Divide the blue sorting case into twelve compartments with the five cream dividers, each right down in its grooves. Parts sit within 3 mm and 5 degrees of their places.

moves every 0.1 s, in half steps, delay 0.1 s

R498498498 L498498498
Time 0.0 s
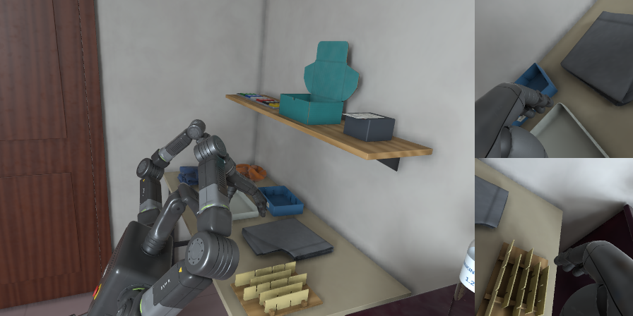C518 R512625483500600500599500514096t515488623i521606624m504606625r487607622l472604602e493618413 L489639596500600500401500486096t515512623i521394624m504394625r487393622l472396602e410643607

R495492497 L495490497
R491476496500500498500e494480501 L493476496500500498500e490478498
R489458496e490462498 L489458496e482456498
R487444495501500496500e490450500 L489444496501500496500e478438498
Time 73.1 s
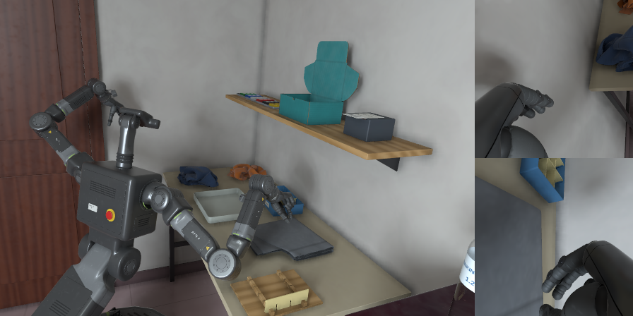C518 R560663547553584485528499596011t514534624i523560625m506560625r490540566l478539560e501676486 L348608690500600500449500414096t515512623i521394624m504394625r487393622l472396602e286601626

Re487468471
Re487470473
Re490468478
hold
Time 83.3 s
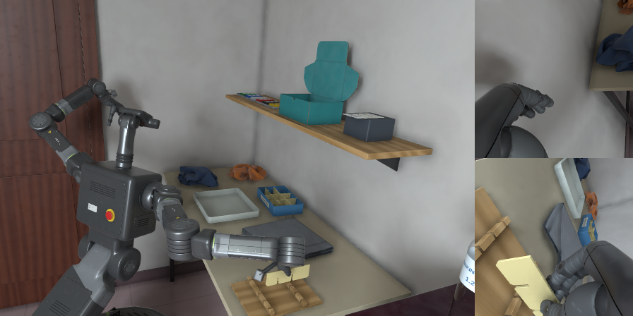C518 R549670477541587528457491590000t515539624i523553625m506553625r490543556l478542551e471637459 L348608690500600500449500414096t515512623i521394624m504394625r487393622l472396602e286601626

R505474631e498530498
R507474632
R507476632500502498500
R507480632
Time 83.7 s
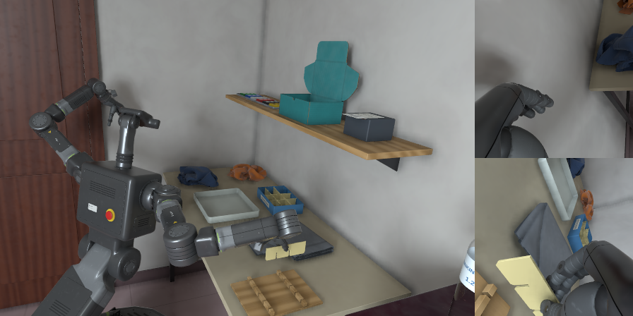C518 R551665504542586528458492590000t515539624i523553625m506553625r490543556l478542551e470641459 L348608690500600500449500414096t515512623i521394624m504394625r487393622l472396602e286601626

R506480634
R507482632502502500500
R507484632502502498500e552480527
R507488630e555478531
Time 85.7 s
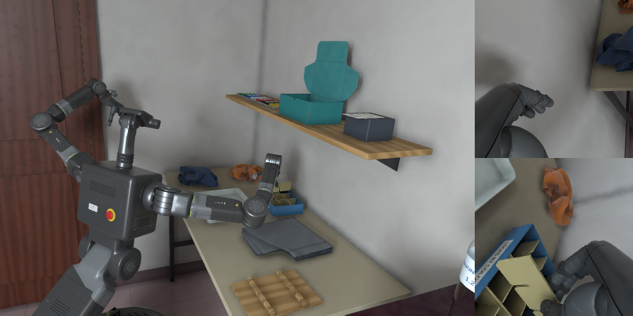C518 R558666643546585526463492593000t515539624i523553625m506553625r490543556l478542551e525654538 L348608691500600500449500414096t515512623i521394624m504394625r487393622l472396602e286601626

R507520620501502496500
R505524599
R505524568
R505518538
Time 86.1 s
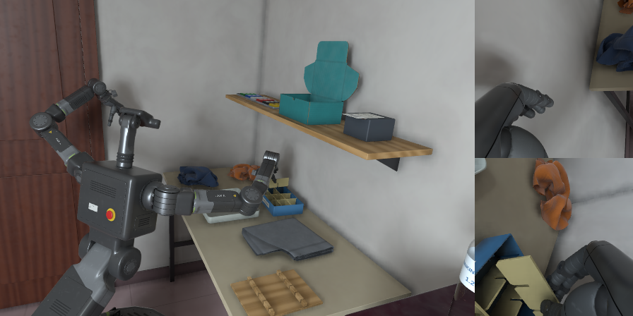C518 R559671667547585525464493593000t515539624i523553625m506553625r490543556l478542551e521654563 L348609691500600500449500414096t515512623i521394624m504394625r487393622l472396602e286601625

R504508513
hold
hold
hold
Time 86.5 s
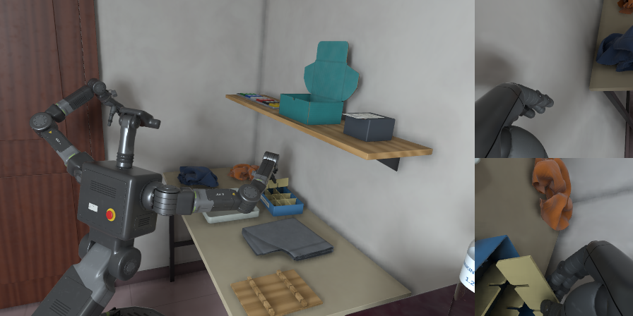C518 R559673670548584525464493593000t515539624i523553625m506553625r490543556l478542551e519654568 L348608691500600500449500414096t515512623i521394624m504394625r487393622l472396602e286601625

hold
hold
R499498494
hold
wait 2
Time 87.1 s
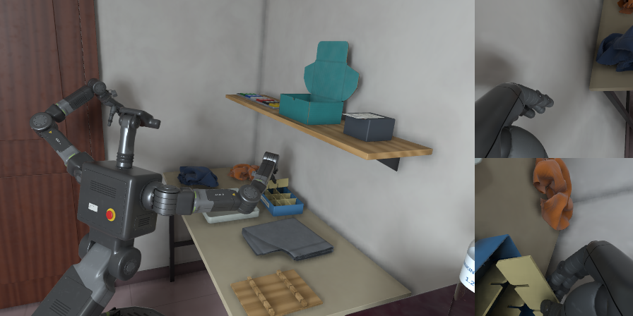C518 R559673669548584525464493593000t515539624i523553625m506553625r490543556l478542551e519654567 L348608691500600500449500414096t515512623i521394624m504394625r487393622l472396602e286601625

R498504498
R498510498
R498512498
R498510498500502498500
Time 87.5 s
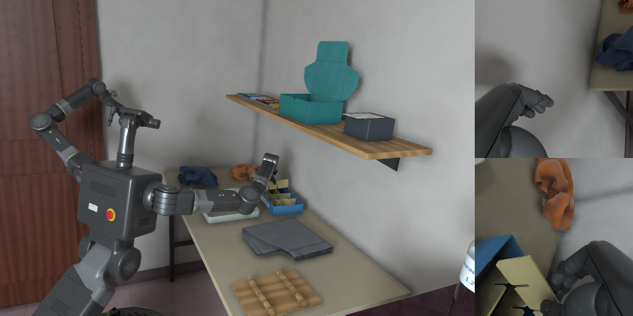C518 R559675669548584525464493593000t515539624i523553625m506553625r490543556l478542551e519655567 L348608691500600500449500414096t515512623i521394624m504394625r487393622l472396602e286601625

R497508495
R495508495500500500500
R500510498496500507500
R506510501495500513500
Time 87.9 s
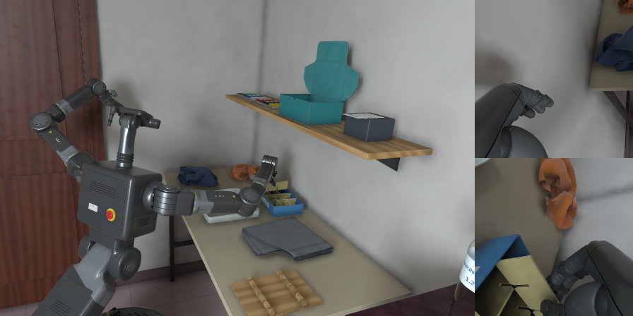C518 R559677669548584525464493593000t515539624i523553625m506553625r490543556l478542551e520656566 L348608691500600500449500414096t515512623i521394624m504394625r487393622l472396602e286601625

R504504501
R500500498
hold
hold
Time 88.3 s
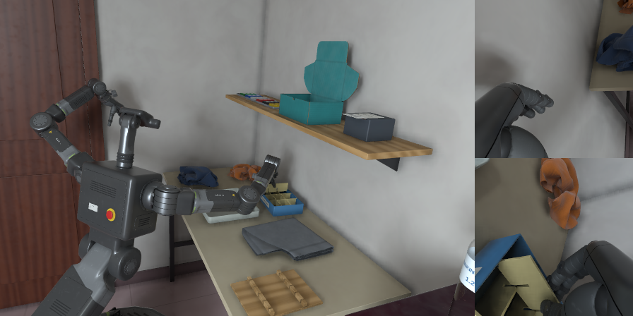C518 R559678669543587523465493593000t515539624i523553625m506553625r490543556l478542551e519656569 L348608691500600500449500414096t515512623i521394624m504394625r487393622l472396602e286601625

R500518498t501509497i500496498
R500538498t501512496i499495498m499495498
R500542498
R500532498t501509497i499496499
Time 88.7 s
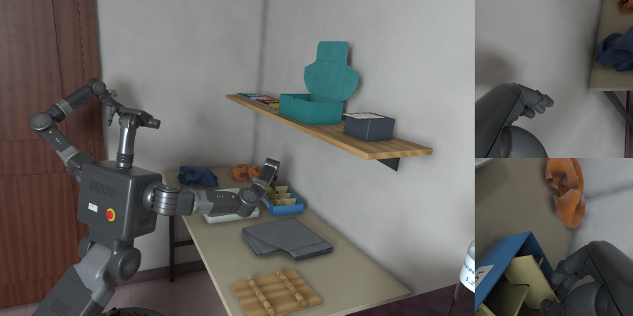C518 R559684669544587523465493593000t515540624i523553625m506553625r490543556l478542551e518658568 L348608691500600500449500414096t515512623i521394624m504394625r487393622l472396602e286601625

R498520498t500503499i500498499m500498499
R498512498t500499500i501500500m501501500
Rt500498500i500501500m501502500
R500500498t500498500i500502500m500502500
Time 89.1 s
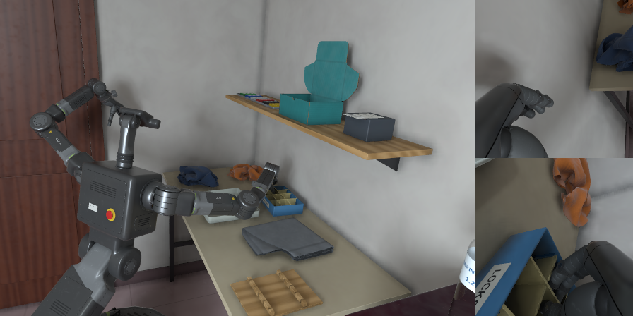C518 R559688669544587523465493593001t515538624i524554625m506554625r490543556l478542551e518661567 L348608691500600500449500414096t515512623i521394624m504394625r487393622l472396602e286601625

Rt500498500i500503500m500503500
Rt500497500i500504500m500503500
Ri500504500m500504500r500498504l501498502
Rt500498500m500503500r500499503l500499502
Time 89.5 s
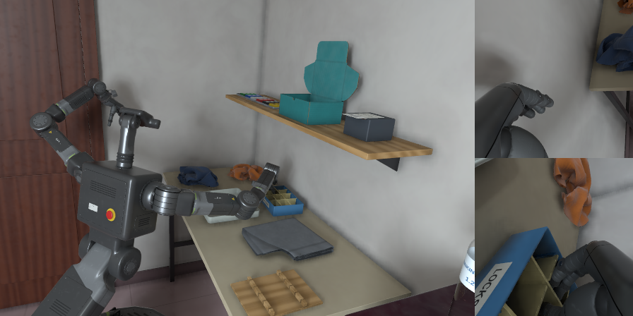C518 R559688669544587523465493593007t515535624i524558625m506557625r490543556l478542551e518661568 L348608691500600500449500414096t515512623i521394624m504394625r487393622l472396602e286601625

R498486498i500502500r500498507l500499504
R500458498m500501500r500500504l500499503
R502428492t500496500i500504500m500504500r500500504l501497504
R503406474t500490500i500509500m500510500r500500502l501498503e511456486
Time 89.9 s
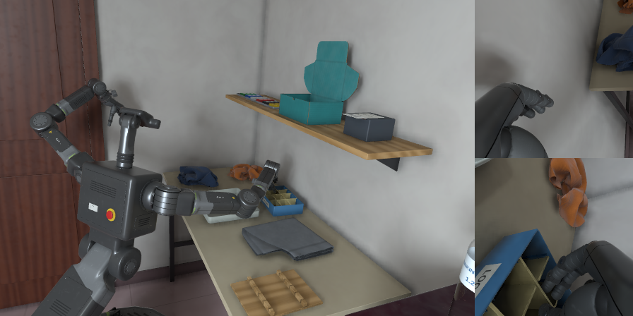C518 R560683669544587523465493593011t515534624i524560625m506560625r490541562l478540555e518659568 L348608691500600500449500414096t515512623i521394624m504394625r487393622l472396602e286601625

R507400446502500500500t500486500i500513500m500514500r500500502l501500504e520458461
R513418413502502500500m500510500r500500502l500500502e526476430
R516444389502502500500r500499501e527494405
R520460378r500499501e523498394
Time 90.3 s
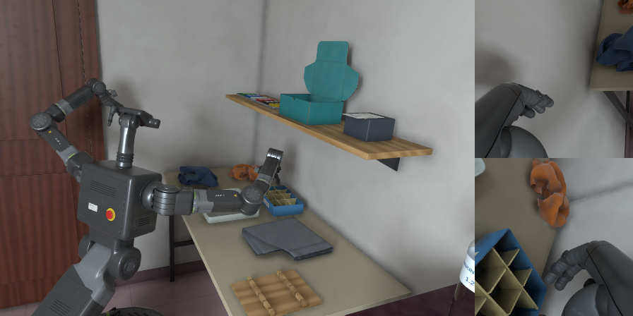C518 R561665656544587524465492593038t515520624i524573625m507574625r490541565l479539559e522652560 L348608691500600500449500414096t515512623i521394624m504394625r487393622l472396602e286601625

R518466379502502500500e515496395
R515468381
R513468391
R511476413
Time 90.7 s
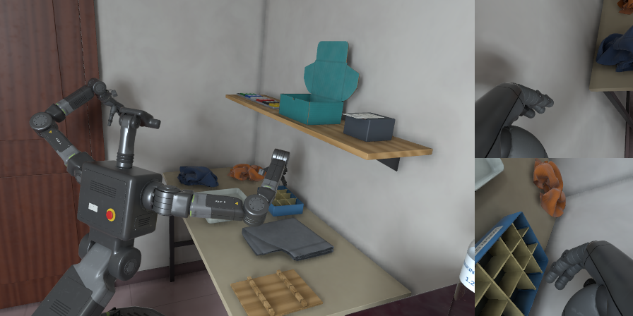C518 R565658630545586524467491594040t515519624i524574625m507574625r490540566l478538559e526651537 L348608691500600500449500414096t515512623i521394624m504394625r487393622l472396602e286601625

R508484438
R504490470
hold
R500498498
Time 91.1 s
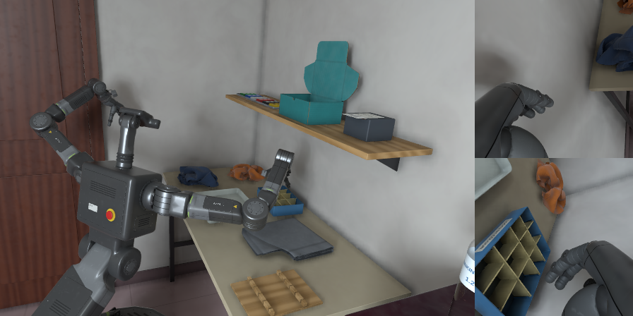C518 R567655620544586524466491594040t515519624i524574625m507574625r490540566l478538559e525650526 L348608691500600500449500414096t515512623i521394624m504394625r487393622l472396602e286601626

hold
hold
R498496498502500500500
hold
hold
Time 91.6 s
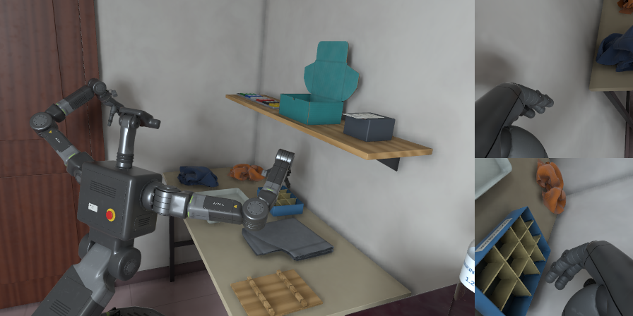C518 R567655620544586524466491594040t515519624i524574625m507574625r490540566l478538559e525650526 L348608691500600500449500414096t515512623i521394624m504394625r487393622l472396602e286601626

R498498500
hold
hold
hold
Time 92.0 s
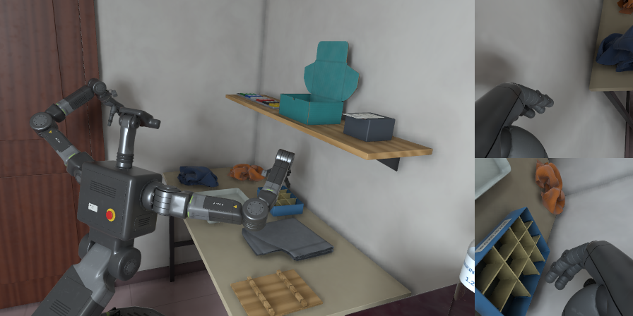C518 R567655620544586525466490594040t515519624i524574625m507574625r490540566l478538559e525650526 L348608691500600500449500414096t515512623i521394624m504394625r487393622l472396602e286601626

hold
hold
hold
hold
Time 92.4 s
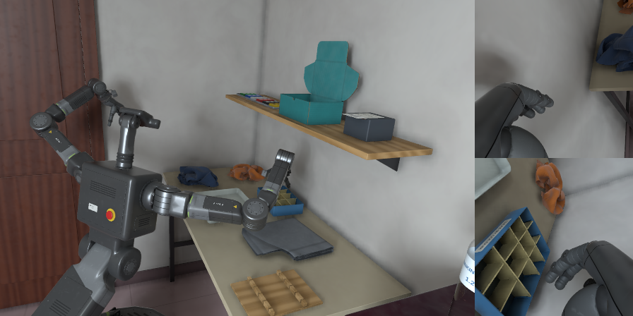C518 R567655620544586525466490594040t515519624i524574625m507574625r490540566l478538559e525650526 L348608691500600500449500414096t515512623i521394624m504394625r487393622l472396602e286601626

done
